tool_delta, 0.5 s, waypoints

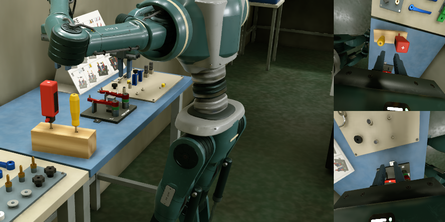R -141 631 1851, 0 100 0, 93 0 -37, 23. L -293 458 1409, 0 100 0, -93 0 37, 25. Base. Camera 734, 2 39 92, 100 -4 0

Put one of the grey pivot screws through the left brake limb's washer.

R562468536500500500500 L500500500500500501500 B500499500
